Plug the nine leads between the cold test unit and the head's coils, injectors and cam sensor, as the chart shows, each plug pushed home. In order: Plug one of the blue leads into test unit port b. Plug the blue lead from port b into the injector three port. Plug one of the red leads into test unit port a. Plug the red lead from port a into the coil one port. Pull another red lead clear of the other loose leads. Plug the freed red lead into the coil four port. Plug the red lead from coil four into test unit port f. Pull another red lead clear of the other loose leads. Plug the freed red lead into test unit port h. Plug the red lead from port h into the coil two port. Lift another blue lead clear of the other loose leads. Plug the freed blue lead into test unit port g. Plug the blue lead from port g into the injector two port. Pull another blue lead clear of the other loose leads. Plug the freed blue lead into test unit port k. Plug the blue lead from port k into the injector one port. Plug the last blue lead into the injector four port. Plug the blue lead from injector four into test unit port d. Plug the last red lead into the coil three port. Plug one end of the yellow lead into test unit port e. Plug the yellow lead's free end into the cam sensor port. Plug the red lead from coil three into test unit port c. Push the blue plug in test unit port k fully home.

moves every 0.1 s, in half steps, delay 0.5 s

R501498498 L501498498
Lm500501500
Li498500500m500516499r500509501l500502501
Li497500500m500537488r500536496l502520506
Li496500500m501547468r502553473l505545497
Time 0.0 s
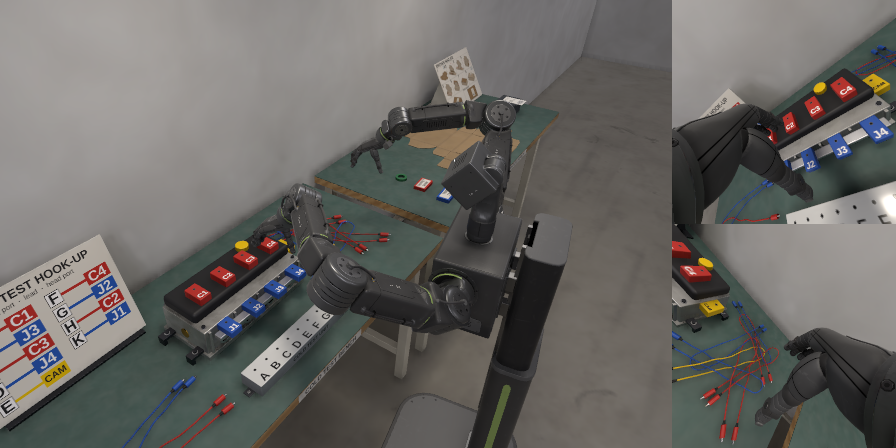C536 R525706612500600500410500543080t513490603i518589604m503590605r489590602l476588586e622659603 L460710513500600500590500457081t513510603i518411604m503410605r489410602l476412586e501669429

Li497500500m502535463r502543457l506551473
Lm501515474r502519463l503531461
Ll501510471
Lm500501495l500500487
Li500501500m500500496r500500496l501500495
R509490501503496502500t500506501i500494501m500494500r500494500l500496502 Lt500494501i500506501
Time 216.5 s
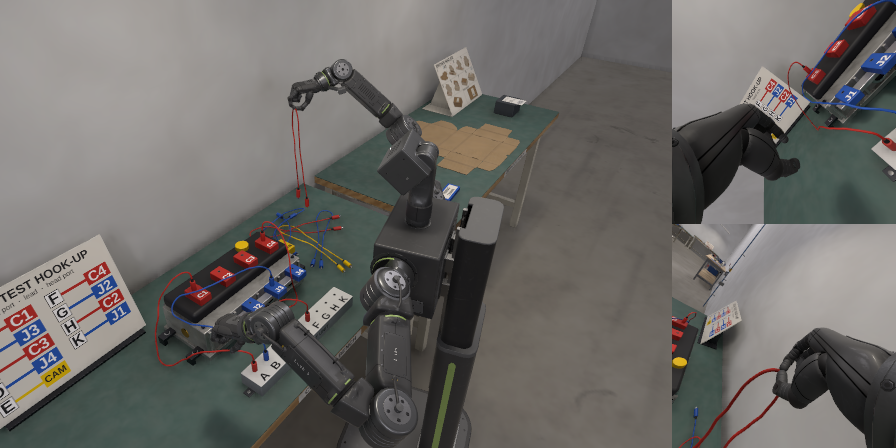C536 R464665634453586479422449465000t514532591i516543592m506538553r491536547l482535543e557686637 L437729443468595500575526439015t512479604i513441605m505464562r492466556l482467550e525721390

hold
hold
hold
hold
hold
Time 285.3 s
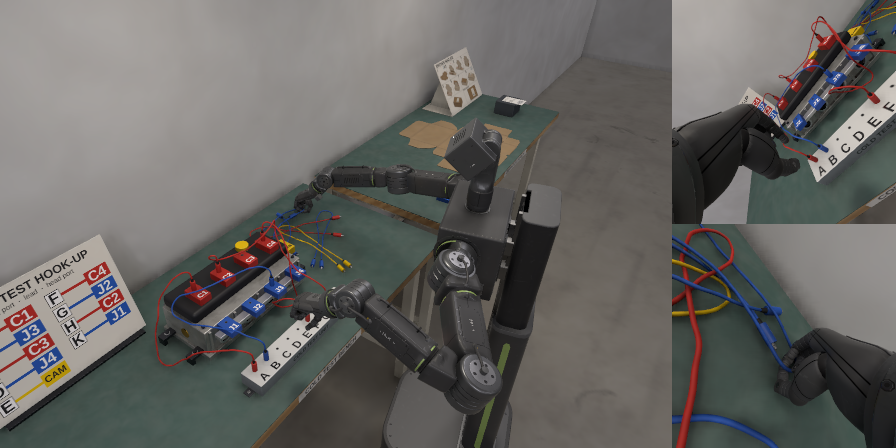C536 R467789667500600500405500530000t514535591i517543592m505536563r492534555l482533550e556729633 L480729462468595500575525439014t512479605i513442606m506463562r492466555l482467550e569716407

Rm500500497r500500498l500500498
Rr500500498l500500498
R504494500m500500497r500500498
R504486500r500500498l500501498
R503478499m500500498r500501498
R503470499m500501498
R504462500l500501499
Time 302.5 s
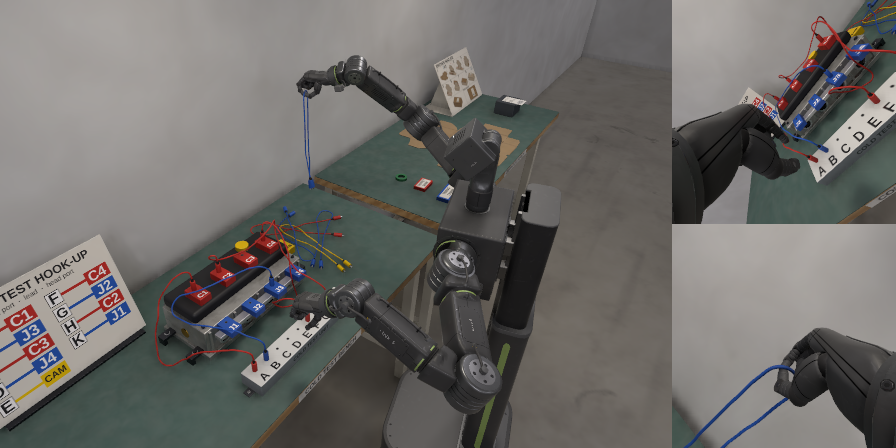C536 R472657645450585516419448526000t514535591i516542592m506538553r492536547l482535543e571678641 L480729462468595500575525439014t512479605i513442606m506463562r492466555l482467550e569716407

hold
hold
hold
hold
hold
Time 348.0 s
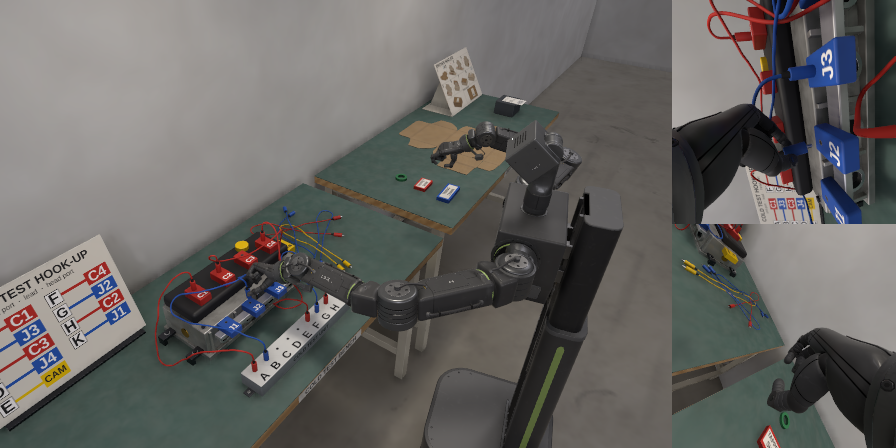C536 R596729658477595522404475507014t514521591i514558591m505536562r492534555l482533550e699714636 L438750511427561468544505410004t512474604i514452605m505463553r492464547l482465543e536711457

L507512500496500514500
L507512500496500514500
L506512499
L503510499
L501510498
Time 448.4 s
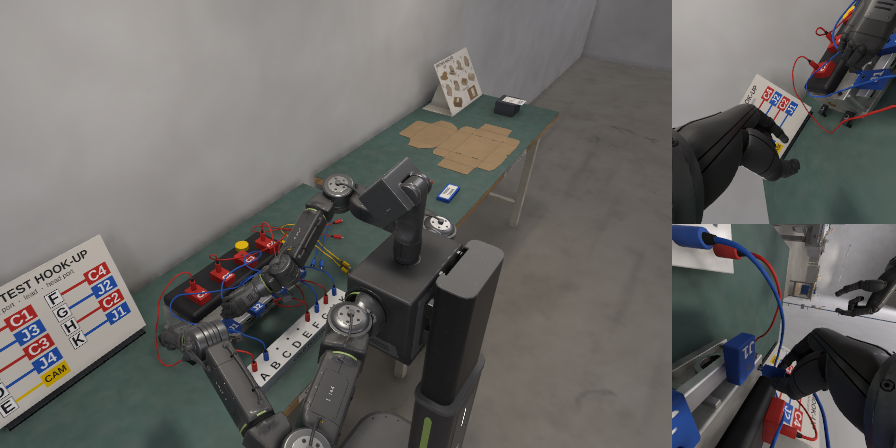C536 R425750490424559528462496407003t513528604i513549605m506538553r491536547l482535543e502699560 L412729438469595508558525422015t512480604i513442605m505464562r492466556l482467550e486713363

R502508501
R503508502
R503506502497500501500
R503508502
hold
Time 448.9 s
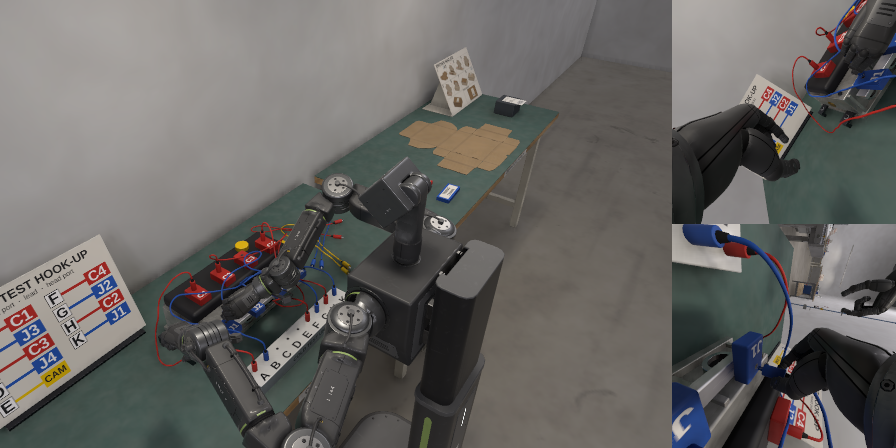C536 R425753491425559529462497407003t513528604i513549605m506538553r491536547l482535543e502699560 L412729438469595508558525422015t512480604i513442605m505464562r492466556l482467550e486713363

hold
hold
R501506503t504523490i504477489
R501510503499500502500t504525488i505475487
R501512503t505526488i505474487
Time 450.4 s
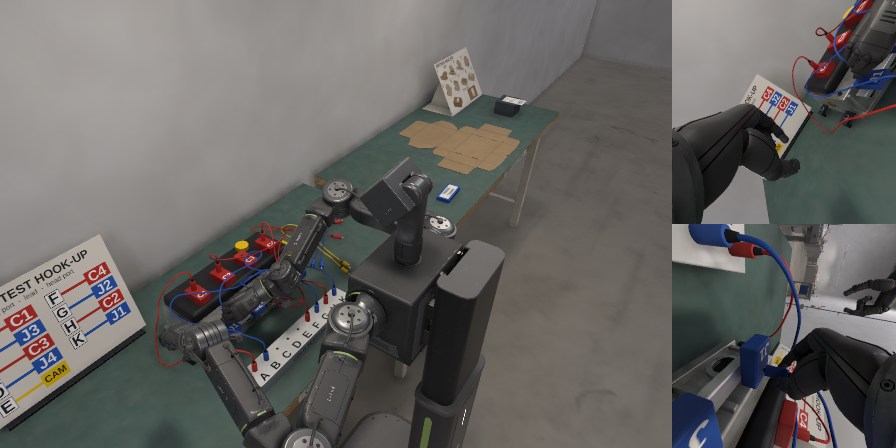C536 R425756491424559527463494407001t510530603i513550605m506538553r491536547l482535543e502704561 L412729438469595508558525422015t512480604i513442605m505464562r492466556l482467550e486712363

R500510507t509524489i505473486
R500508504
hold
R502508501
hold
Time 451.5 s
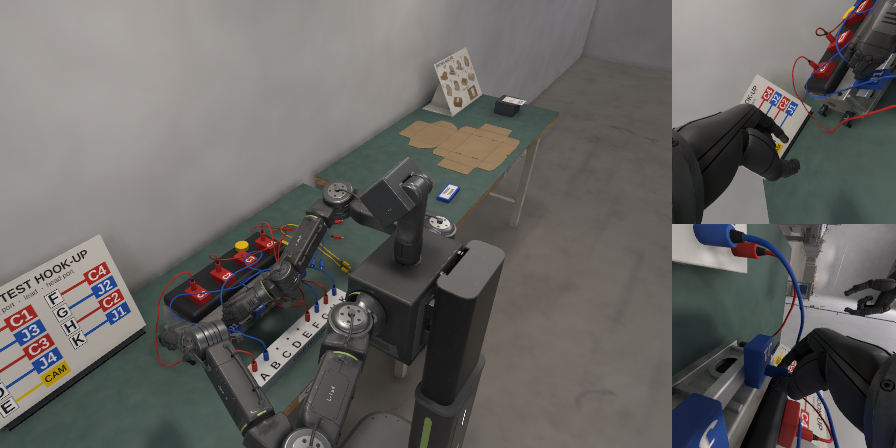C536 R425757491424559527463493408002t510530603i513551605m506538553r491536547l482535543e502705561 L412729438469595508558525422015t512480604i513442605m505464562r492466556l482467550e486712363

R506492501t500498500i500502500
R517482496t501493501i500506500m500498503r500498502l500500501
R531470491t502494501i500506500m500499503r500499503l500498504
R543460487t502495501i500503500m500499506r500498505l500499503
R548450487498500499500m499500505r500500504
R550436496488504493500m499500505r500500502l501499503
R549420509477510488500m500500503r500500502e530444528
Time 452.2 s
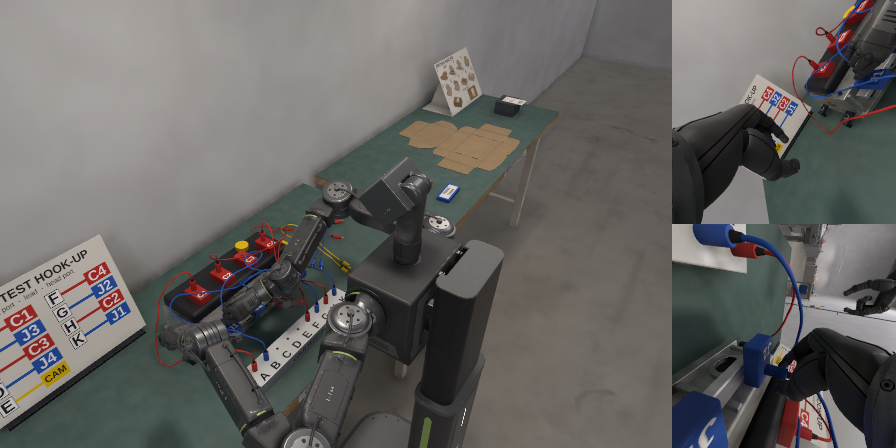C536 R425756491424559527463493408008t510525604i513555606m506538554r491536548l482535543e502704562 L412729438469595508558525422015t512480604i513442605m505464562r492466556l482467550e486713363

R550414529467516482500m500500502
R550416548463518480500r500500502l500500501
R552424568461518476500l500500501
R551434584461518476500
R551444596461518476500r500499501
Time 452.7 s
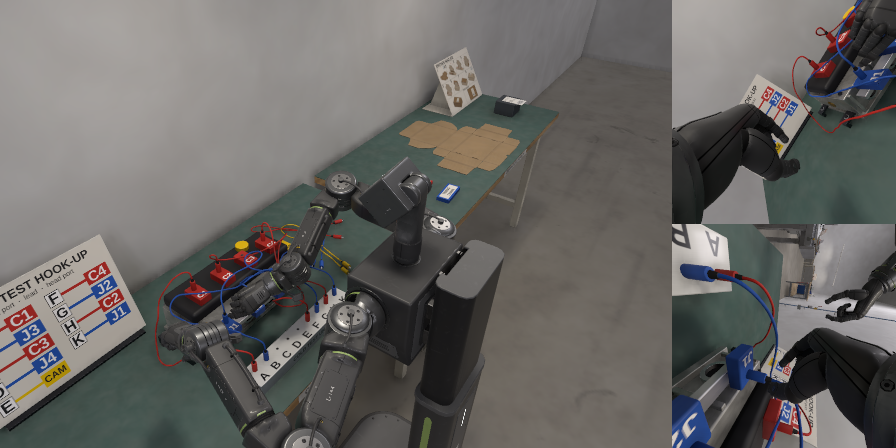C536 R434745489426562525460490409014t512520604i513559606m505536561r491534553l482533548e505697565 L412729438469595508558525422015t512480604i513442605m505464562r492466556l482467550e486713363

R550452604461520476500e607478578
R551460612461520476500e614480571
R550468616461520476500e621482563
R550476623462522474500
R550482628462522474500
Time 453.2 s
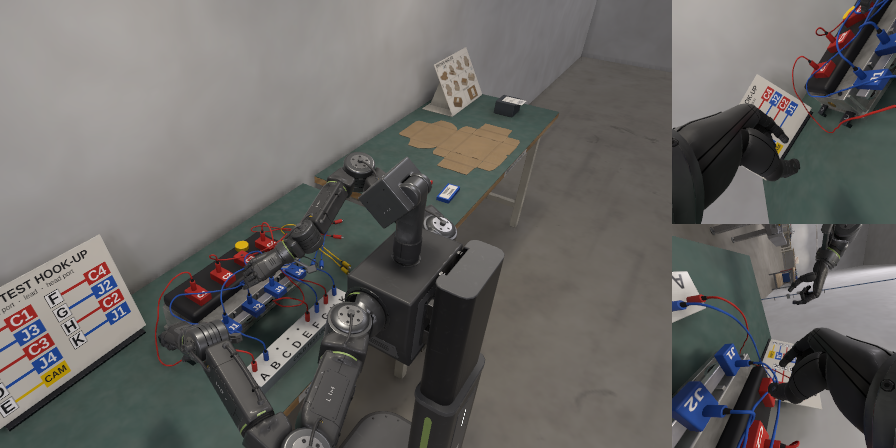C536 R445731502439578515447474420014t512520605i513559606m505536562r491534555l482532550e520689579 L412729438469595508558525422015t512480604i513442605m505464562r492466556l482467550e486713363

R549488629462522474500
R548494631464522475500
R547504633464522475500
R547510633464522475500
R546520635464522475500
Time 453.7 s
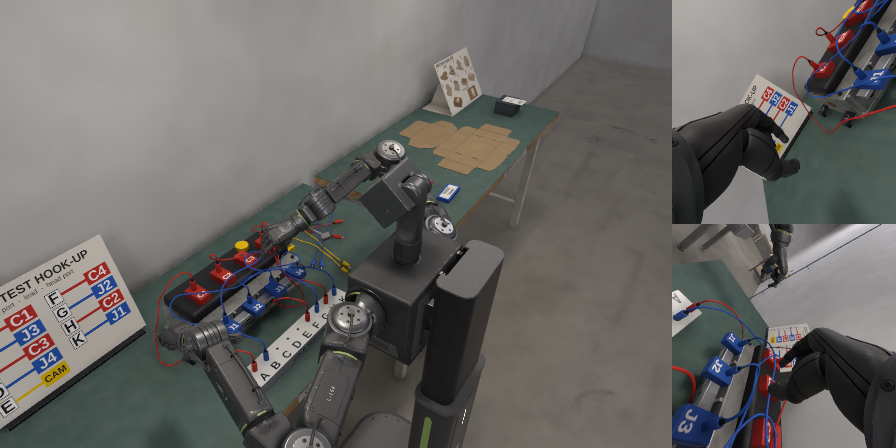C536 R454725523453588501433465435014t512520605i513559606m505536562r491533555l482532550e540686590 L412729438469595508558525422015t512480604i513442605m505464562r492466556l482467550e486713363

R544526633465524473500e577552513
R544534631465524473500e562542506
R541542627465524473500
R542554622465524473500
R540564617466524474500
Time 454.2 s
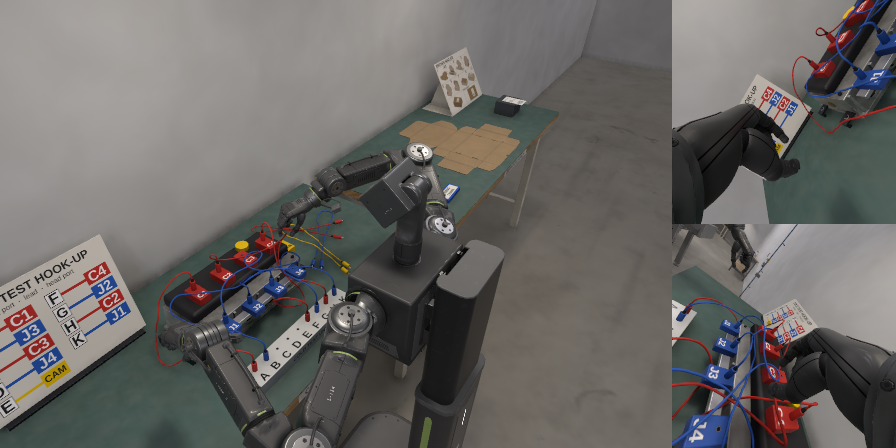C536 R465726551469593482417464458014t512520605i513559606m505536562r491533555l482532550e566694598 L412729438469595508558525422015t512480604i513442605m505464562r492466556l482467550e486713363

R537576610468526473500
R534586604469526474500
R530600592469526474500
R527612578471524475500e491532504
R521624560473524476500e486534500
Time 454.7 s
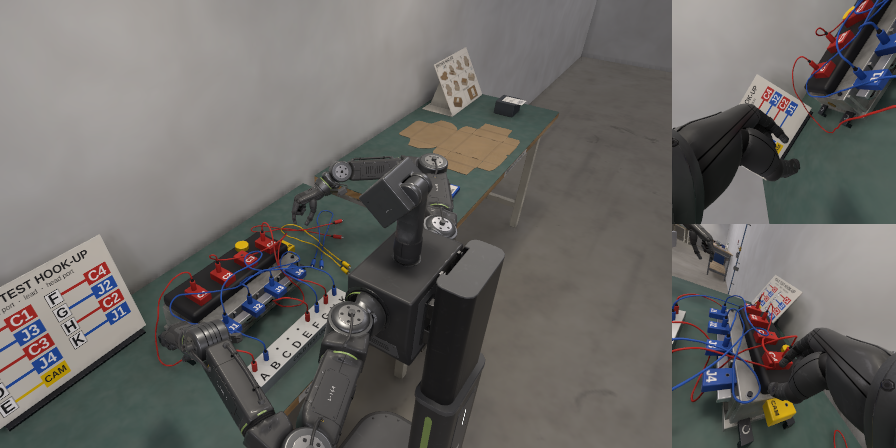C536 R474735576481591462406473481014t512520605i513559606m505536562r491533555l482532550e578703598 L412729438469595508558525422015t512480604i513442605m505464562r492466556l482467550e486713363

R516630546474522477500e476536501
R512624526479520480500
R507610511483516485500
R503574502490510489500
R503538499496506495500
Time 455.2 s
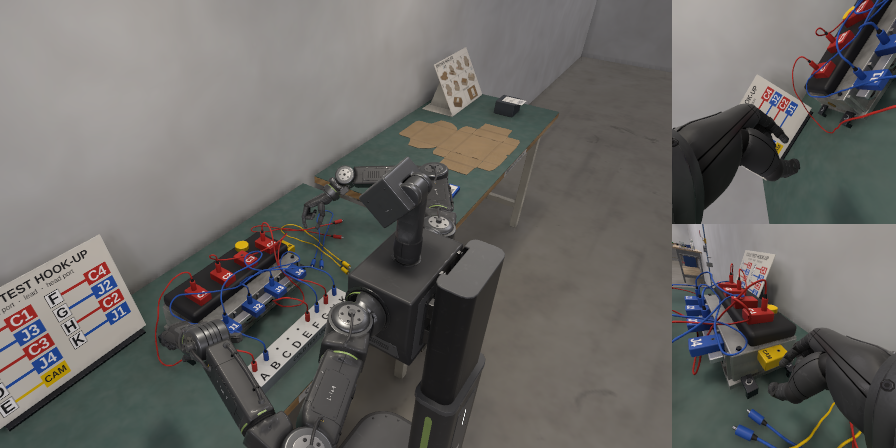C536 R480755594489583445401489503014t512520605i513559606m505536562r491533555l482532550e578711599 L412729438469595508558525422015t512480604i513442605m505464562r492466556l482467550e486713363

hold
hold
hold
R501500498
R501504491
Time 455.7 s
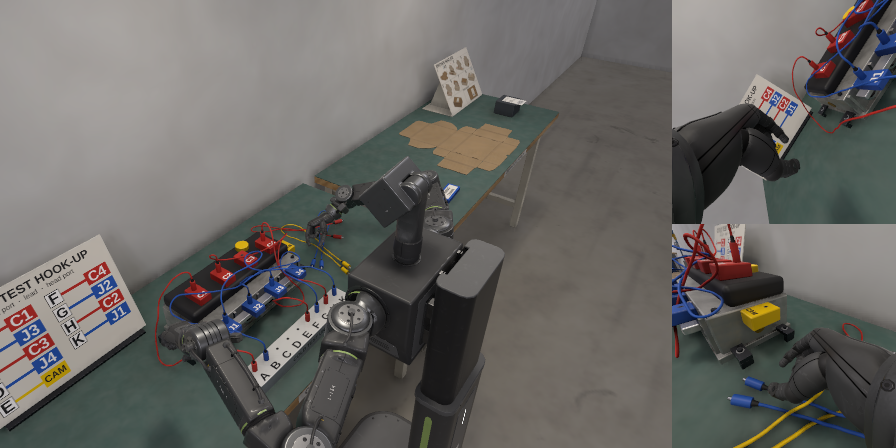C536 R481774597491577436401500513014t512520605i513559606m505536562r491533555l482532550e574717599 L412729438469595508558525422015t512480604i513442605m505464562r492466556l482467550e486713363

R498510477502502501500
R495518466504502500500
R493528458506504499500
R494532461
R496532472503502499500
R499528483
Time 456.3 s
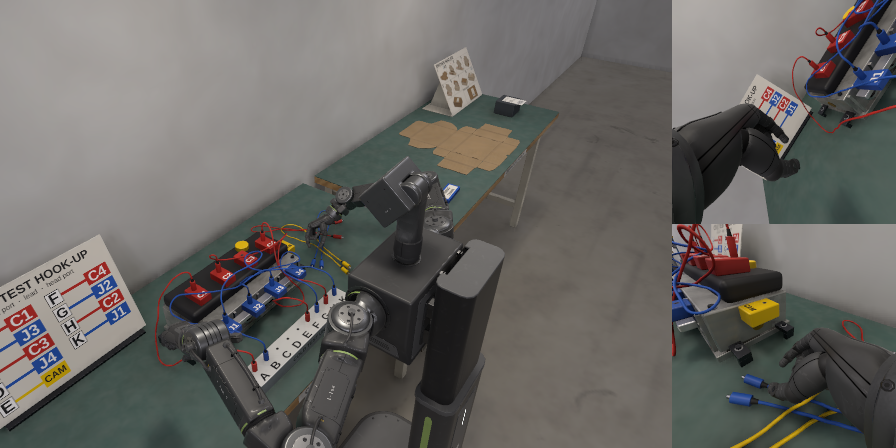C536 R481776596491577437401500514014t512520605i513559606m505536562r491533555l482532550e574718599 L412729438469595508558525422015t512480604i513442605m505464562r492466556l482467550e486713363

R502522489
R505516492
R506512494
R506510494
R506510494
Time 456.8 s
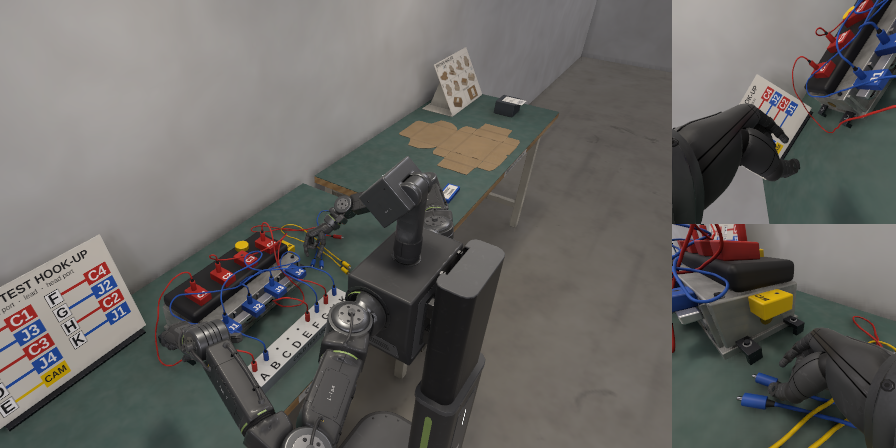C536 R480781590491579439401500516014t512520605i513559606m505536562r491533555l482532550e574719599 L412729438469595508558525422015t512480604i513442605m505464562r492466556l482467550e486713363

R505508496
hold
R504506498
Rt499498500
Rt499504500i499494500
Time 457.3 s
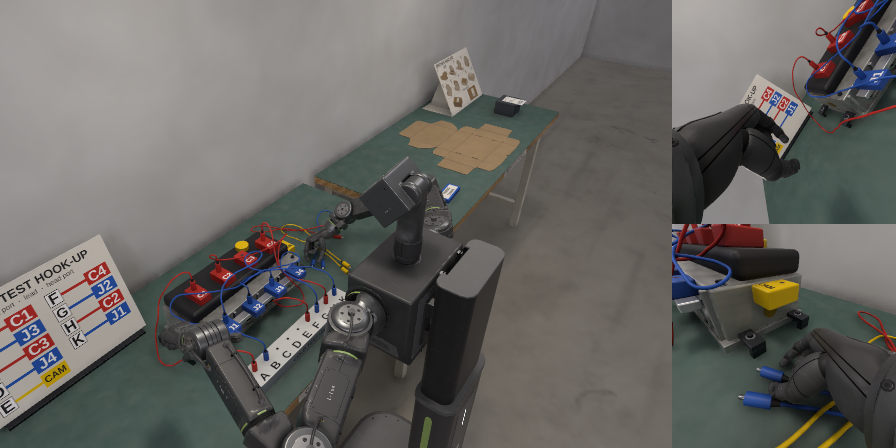C536 R480785588490579439401500516014t512521605i513559606m505536562r491533555l482532550e574721598 L412729438469595508558525422015t512480604i513442605m505464562r492466556l482467550e486713363

hold
hold
R504506498t500504500i501491499
Rt500504500i501491499
Ri501492499
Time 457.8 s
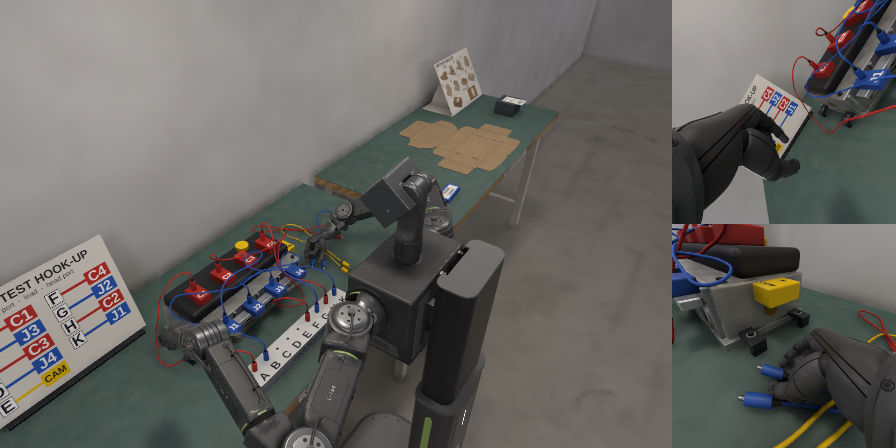C536 R481785588490579439401500516013t513521604i513558606m505536562r491533555l482532550e574721598 L412729438469595508558525422015t512480604i513442605m505464562r492466556l482467550e486712363

Rt499500500i500498499
Rt500508497i501490496m500500499r500501499
Rt500516494i502482493m500500497r500500498l501501498
Rt501521491i504478490r500500497
Ri504479491m500500497
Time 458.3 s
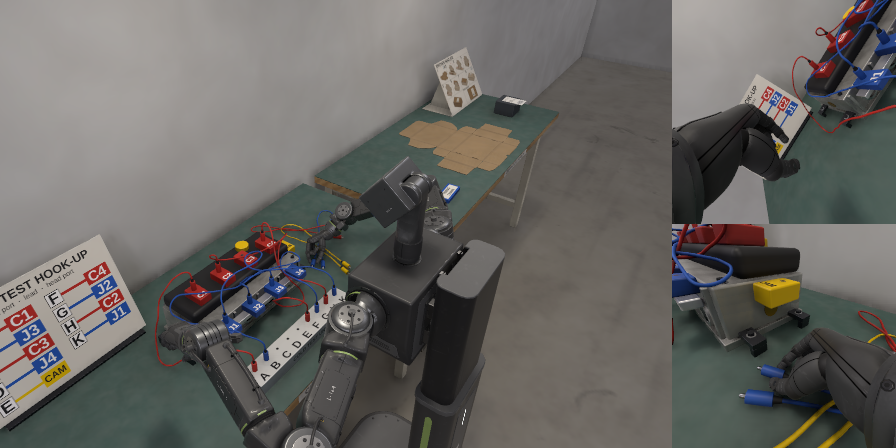C536 R481785588490579439401500516005t514527605i514552606m505536562r491533555l482532550e574721598 L412729438469595508558525422015t512480604i513442605m505464562r492466556l482467550e486713363

Rt501520492m500500497r500500498l500500498
Rr500500498
Rm500500497r500500498l500500498
hold
Rm500500498r500500498l500501498
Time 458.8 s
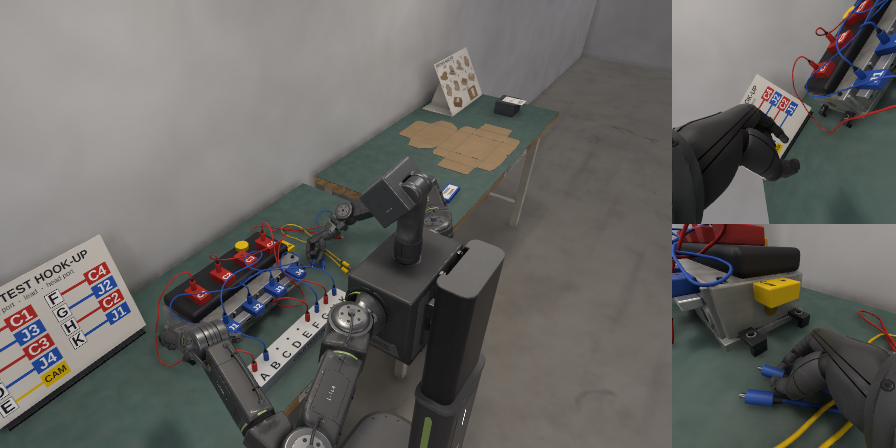C536 R481785588490579439401500516002t514528604i513549605m505537559r492534553l482533548e574721598 L412729438469595508558525422015t512480604i513442605m505464562r492466556l482467550e486713363

R504496498m500500498r500500498
R504484498e501482503
R504466498e505476503
R501448498t500513495i502486494m500501499r500501499l500501499
R503442499t500508498i501491497
R503444499m500501499r500501499l500501499
R502458501t501510497i502490496r500501499
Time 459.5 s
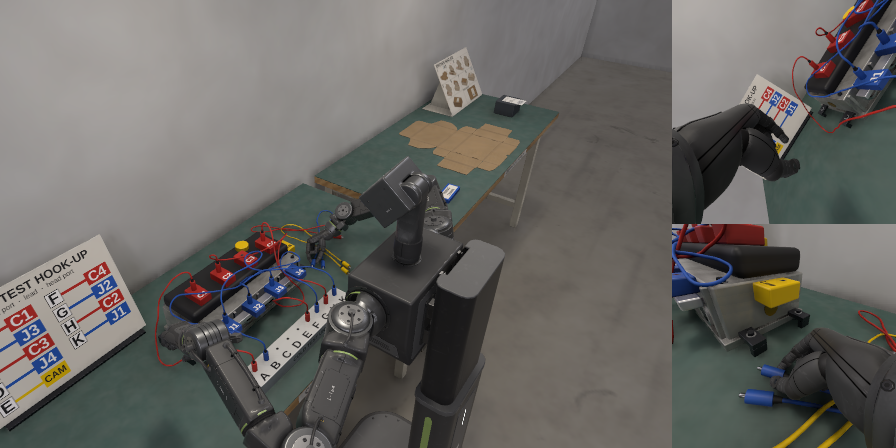C536 R481785588490579439401500516002t514528604i513549605m505537555r492534549l482534544e574721598 L412729438469595508558525422015t512480604i513442605m505464562r492466556l482467550e486713363

R500474500t501509497i502491497
Rr500501499
Ri501491497
hold
hold
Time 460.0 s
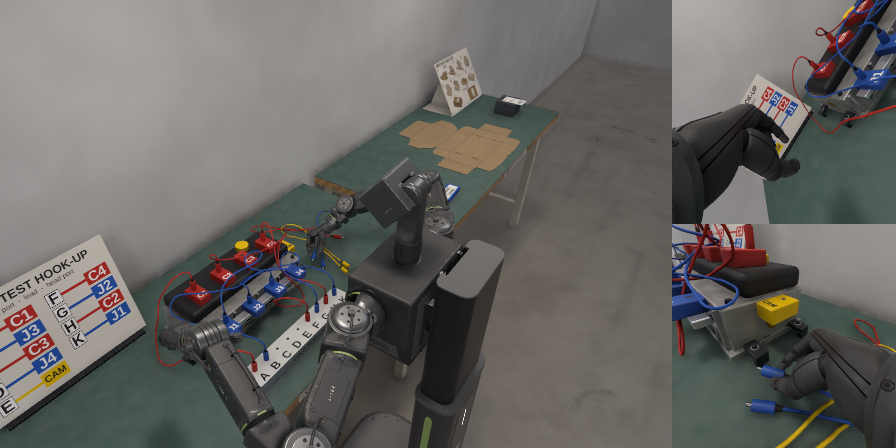C536 R481777587490579439401500516004t513527604i513550605m505538553r492534548l482535543e576716599 L412729438469595508558525422015t512480604i513442605m505464562r492466556l482467550e486713363

hold
hold
R501500498
hold
hold
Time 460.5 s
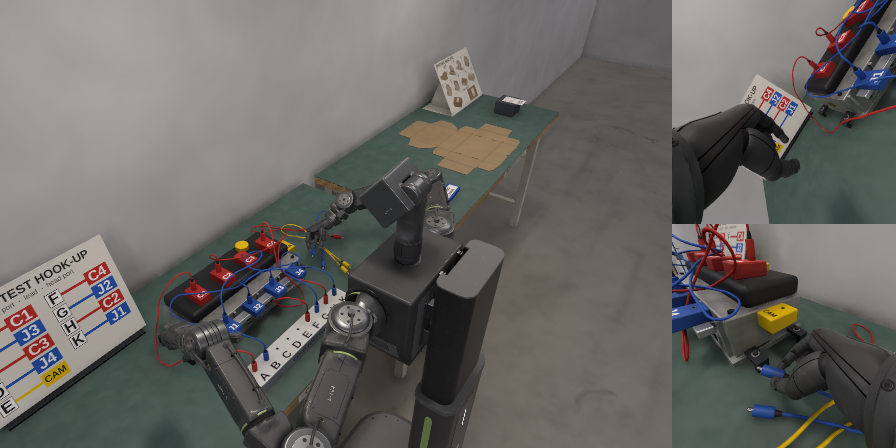C536 R481774588490579439401500516004t513528604i513550605m505538553r492536547l481535543e577715599 L412729438469595508558525422015t512480604i513442605m505464562r492466556l482467550e486713363

R500488496506492506500
R500476493514486511500
R498464487522478518500
R499458483525472520500
R496456476528470522500
R494456472528468522500
R493458470527470524500
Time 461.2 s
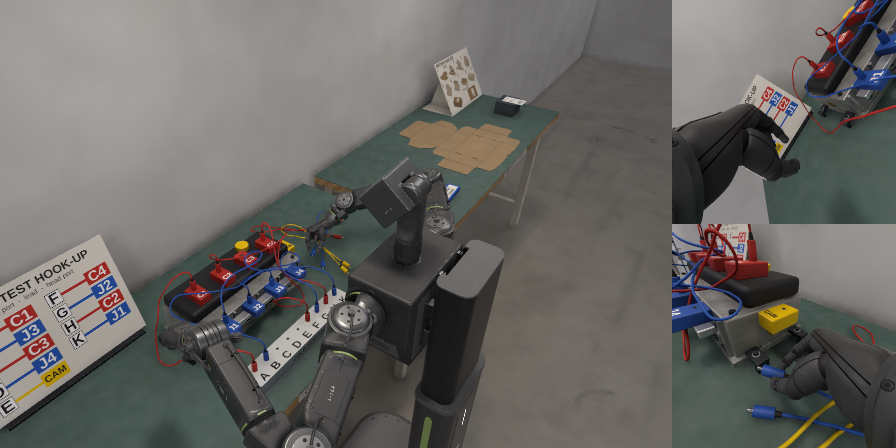C536 R481772587490580441401497512004t513528604i513550605m505538553r492536547l481535543e577715599 L412729438469595508558525422015t512480604i513442605m505464562r492466556l482467550e486713363

R493458465527470524500e502484501
R493462462529470525500
R491462461529470525500
R489464460529470525500
R490464459529470525500
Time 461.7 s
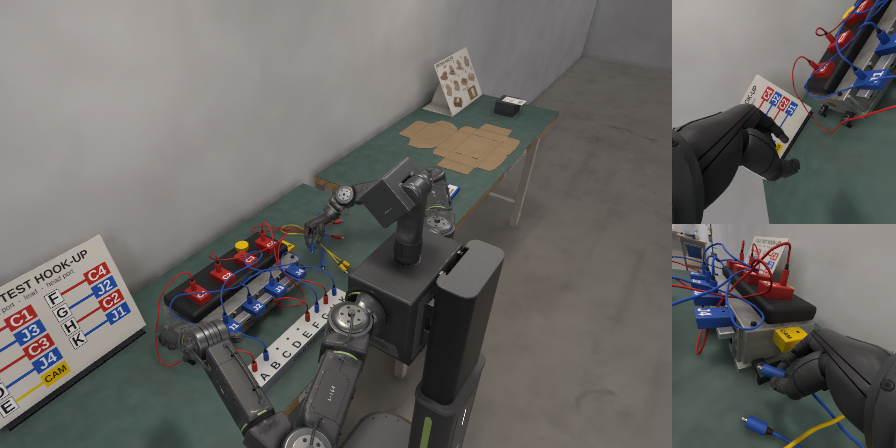C536 R479764583488589455402482490004t513528604i513550605m505538553r492536547l481535543e578713599 L412729438469595508558525422015t512480604i513442605m505464562r492466556l482467550e486713363

R490466459529470525500
R491468457529470525500
R491470457529470525500
R491472457528472527500
R491474457528472527500
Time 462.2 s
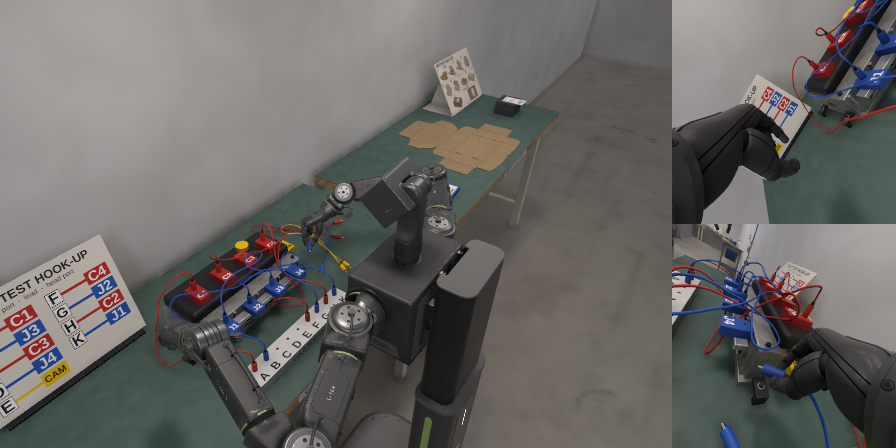C536 R477758577481593470410471468004t514528604i513550605m505538553r492536547l481535543e578711599 L412729438469595508558525422015t512480604i513442605m505464562r492466556l482467550e486713363

R491476457530472528500
R491476457530472528500
R490478459530472528500
R490482459530474528500e484492499
R490484459530474528500
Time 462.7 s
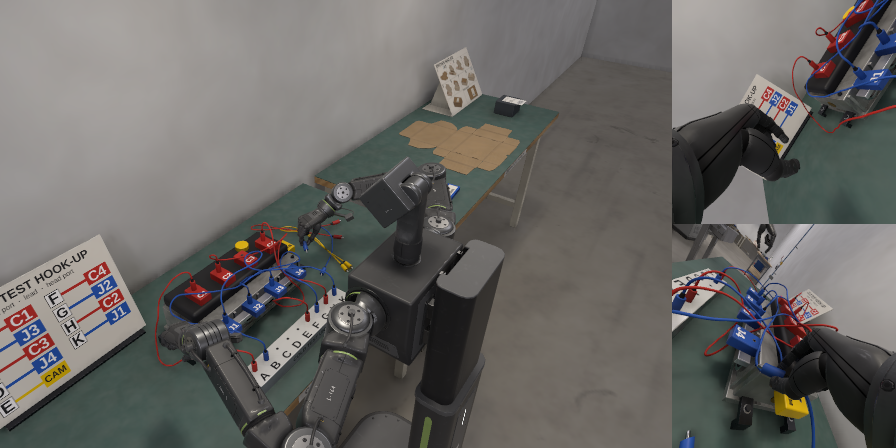C536 R474752569469594485425466444004t514528604i513550605m505538553r492536547l481535543e577710599 L412729438469595508558525422015t512480604i513442605m505464562r492466556l482467550e486713363

R492486460530474528500
R494488461530474528500
R494492464530474528500
R493496465530474528500
R494500468530474528500
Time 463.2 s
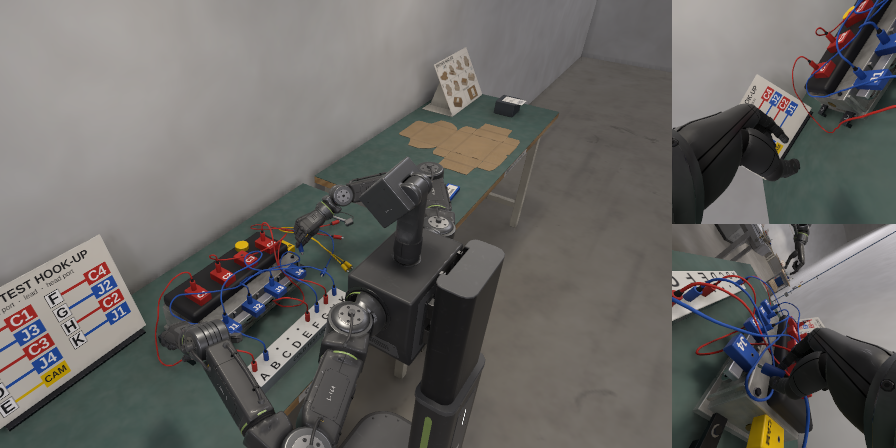C536 R471747560451587498446468422004t514528604i513550605m505538553r492536547l481535543e574709599 L412729438469595508558525422015t512480604i513442605m505464562r492466556l482467550e486713363

R496506469531474529500
R495512474531476529500
R498516477530476528500t499509497e488508500
R499522483528478527500
R502524489523482524500
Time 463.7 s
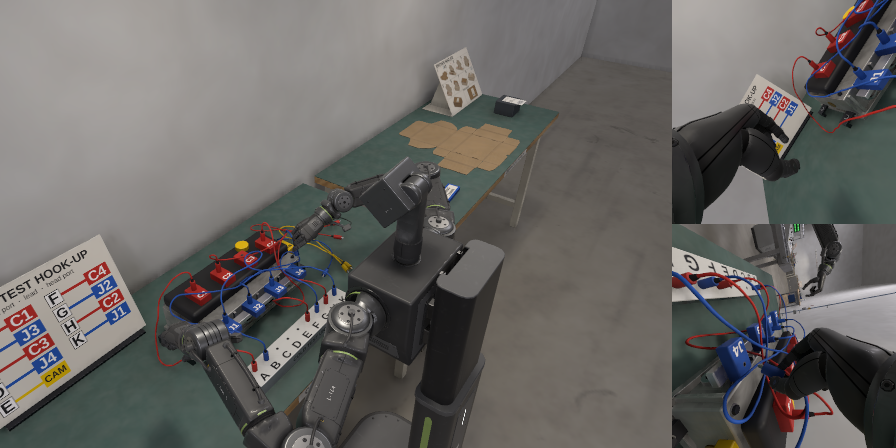C536 R469745554437577505465477409004t514528604i513550605m505538553r492536547l481535543e572709599 L412729438469595508558525422015t512480604i513442605m505464562r492466556l482467550e486713363

R501518494517488515500
R504510498
hold
hold
hold
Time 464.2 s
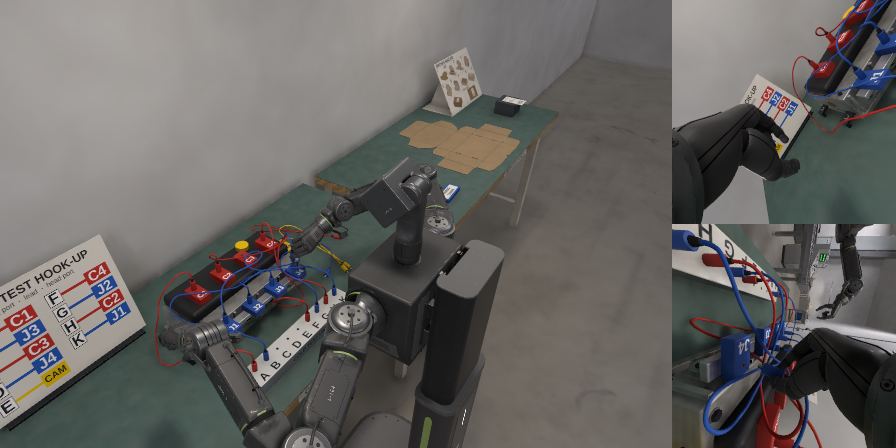C536 R467748549422562508485493401003t514528604i513550605m505538553r492536547l481535543e570711599 L412729438469595508558525422015t512480604i513442605m505464562r492466556l482467550e486713363

hold
hold
hold
hold
hold
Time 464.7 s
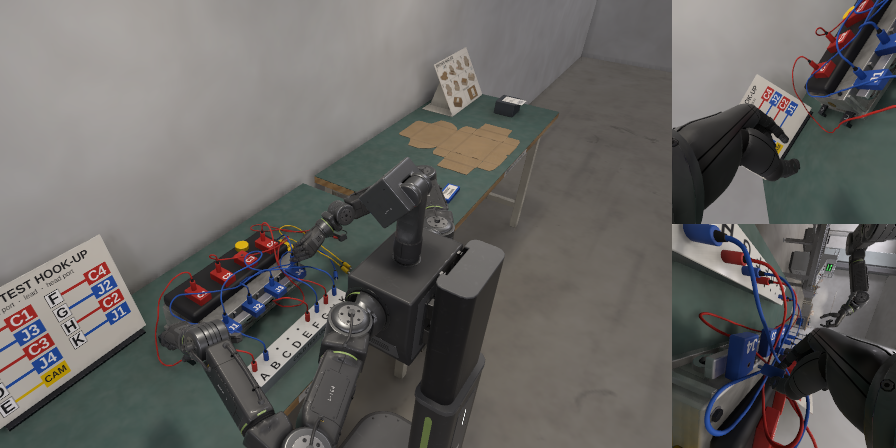C536 R467750548419558508489498401003t514528604i513550605m505538553r492536547l481535543e570712599 L412729438469595508558525422015t512480604i513442605m505464562r492466556l482467550e486713363

hold
hold
hold
hold
R501502498502500504500
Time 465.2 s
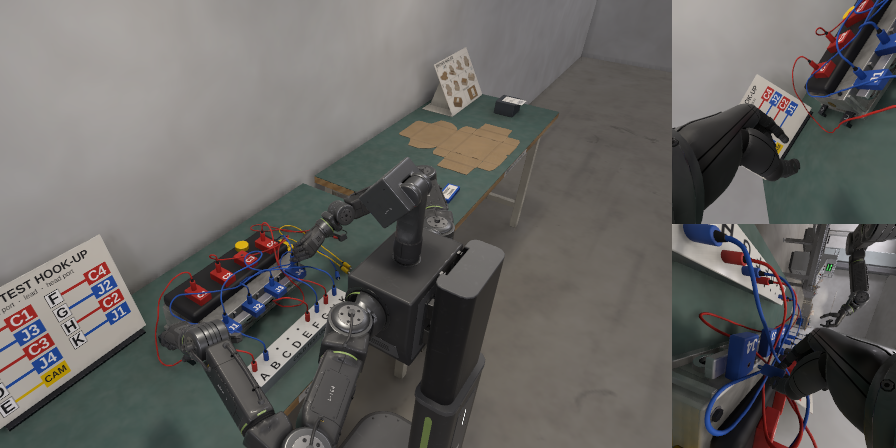C536 R467750549419558508489498401003t514528604i513550605m505538553r492536547l481535543e570712599 L412729438469595508558525422015t512480604i513442605m505464562r492466556l482467550e486713363

R501506498504500505500
R501510498507500507500t498509497
R503512499508500505500
R503512499
R502510501
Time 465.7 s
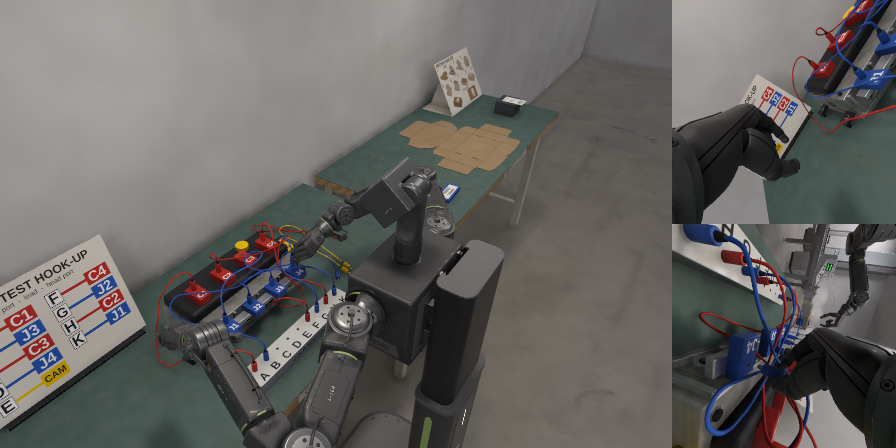C536 R467750549419558508489498401003t514528604i513550605m505538553r492536547l481535543e570712599 L412729438469595508558525422015t512480604i513442605m505464562r492466556l482467550e486713363

R502510501
R502508501
R503508499
R503508499t501509498
R502508501497500501500
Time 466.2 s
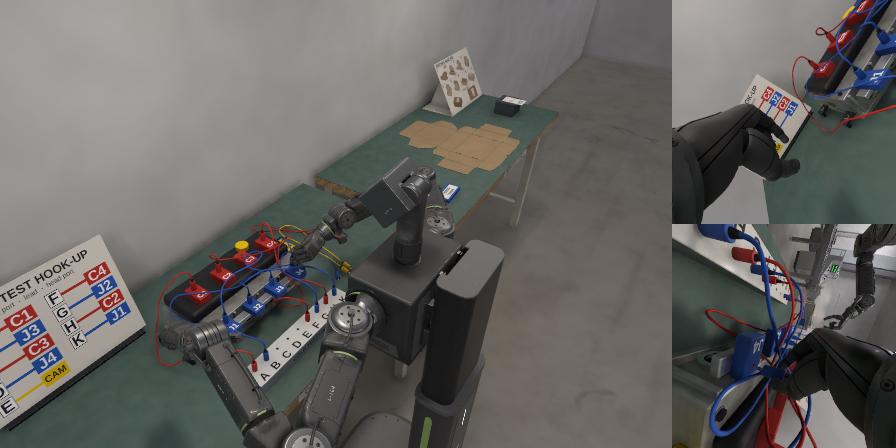C536 R467752548417555510489502401003t512528604i513550605m505538553r492536547l481535543e570713599 L412729438469595508558525422015t512480604i513442605m505464562r492466556l482467550e486713363

R502508501
Rt503511496i502488496
Rt504513496i503486495
Rt505515495i503484494
Rt505516494i503482492
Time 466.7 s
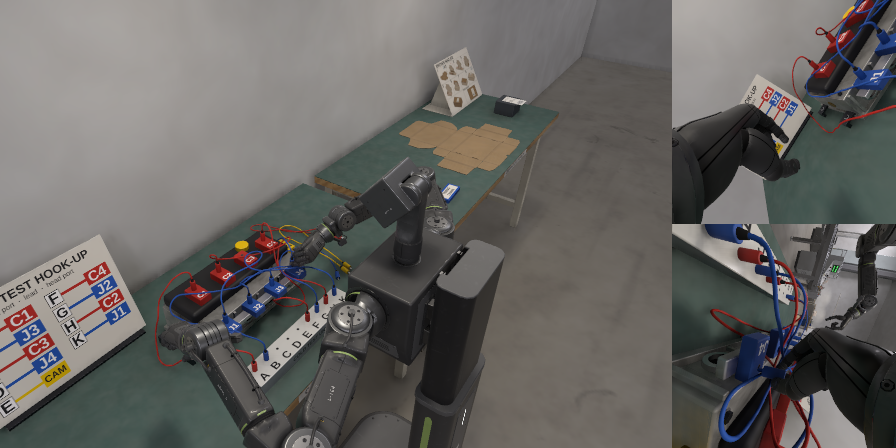C536 R467754548417554510489502401003t511528604i513550605m505538553r492536547l481535543e570714599 L412729438469595508558525422015t512480604i513442605m505464562r492466556l482467550e486713363

Rt505518493i503479491
Rt506519492
R502502501i504479491
R503496499
R501492498
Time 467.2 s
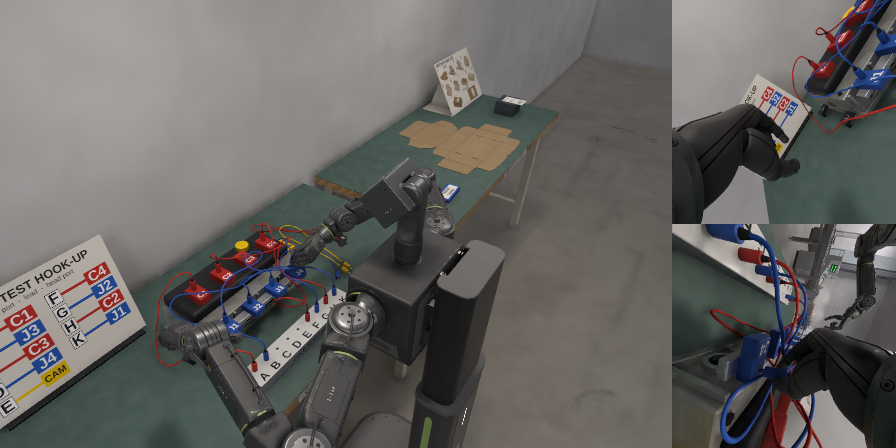C536 R467754548416554510489501401002t511529603i514550605m505538553r492536547l481535543e570714599 L412729438469595508558525422015t512480604i513442605m505464562r492466556l482467550e486713363

R501488498
R501488498t504516494i503482492
Rt502509497i502488496r500501500
Rt501507498i502490497
R503498499t500507498
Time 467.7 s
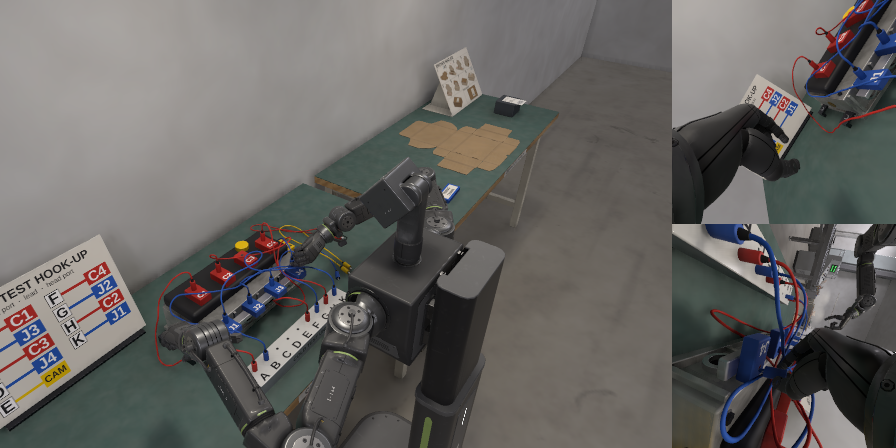C536 R467754548417554510489501401002t512529603i513550605m505538553r492536547l481535543e570714599 L412729438469595508558525422015t512480604i513442605m505464562r492466556l482467550e486713363

Rt499508498
hold
hold
R503500499494500499500
R504500500489500495500
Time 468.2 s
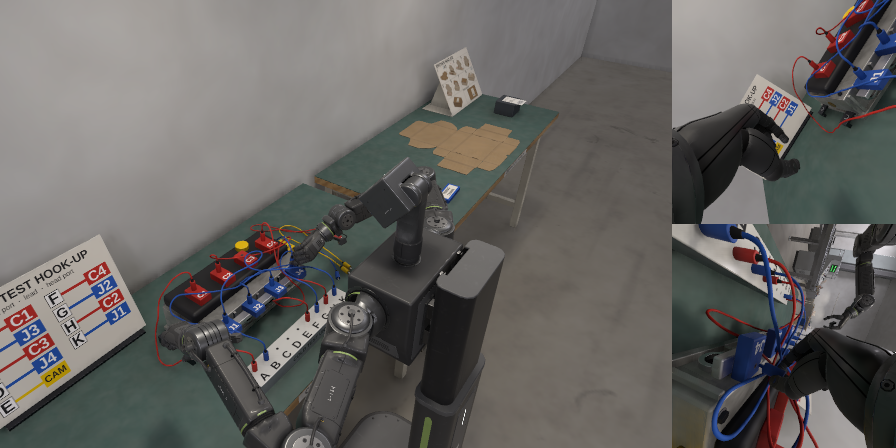C536 R467752548417554510489501401003t515528604i513550605m505538553r492536547l482535543e570714599 L412729438469595508558525422015t512480604i513442605m505464562r492466556l482467550e486713363

R503500502485500493500
R503500502485500493500
R503502502
R502506501494500499500
R503508499
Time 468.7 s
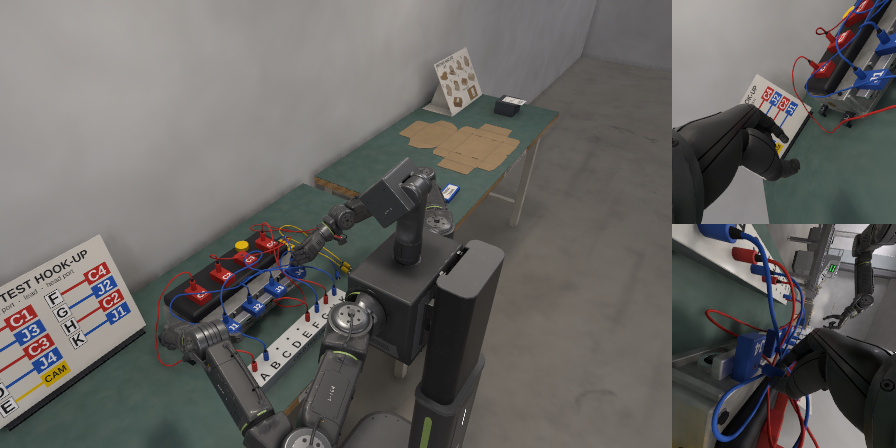C536 R467752548417556509489498401004t514528604i514550605m505538553r492536547l482535543e570714599 L412729438469595508558525422015t512480604i513442605m505464562r492466556l482467550e486713363

R503508499
R503508499
R502510501498500499500t501511496i501489496
R502512501t502513496i502486495
R501512503t503515495i503484494
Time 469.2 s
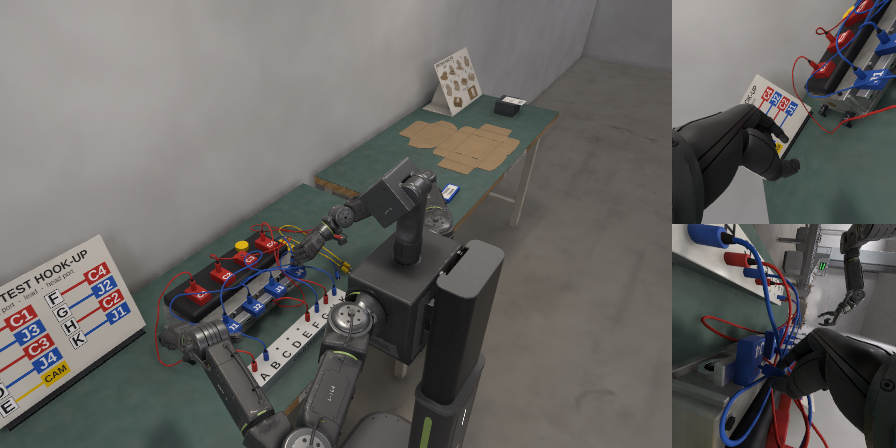C536 R467753549419558505488492401004t514528604i514550605m505538553r492536547l482535543e571716599 L412729438469595508558525422015t512480604i513442605m505464562r492466556l482467550e486713363

Rt504517494i503482492
R502506501499500502500t504519492i504480491
Ri504479491e498500499
Rt505520492
Rt505519492
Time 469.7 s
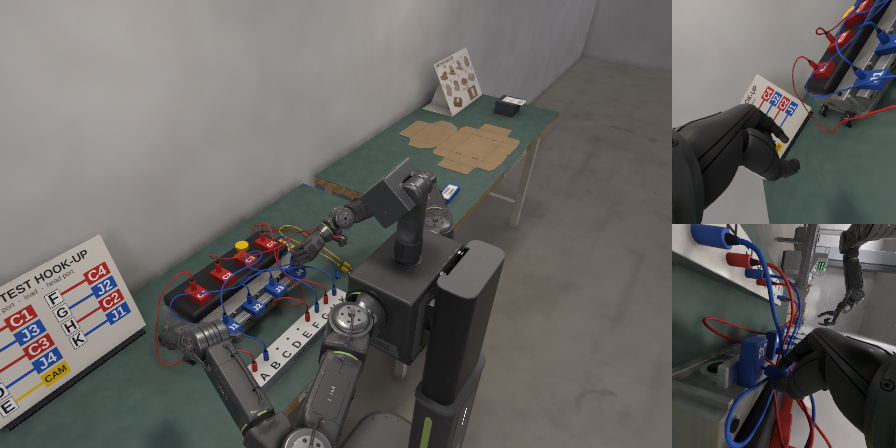C536 R467755549419558504488491401003t512529604i513550605m505538553r492536547l482535543e571717599 L412729438469595508558525422015t512480604i513442605m505464562r492466556l482467550e486713363

hold
hold
R500502500
R502498501
R502496501
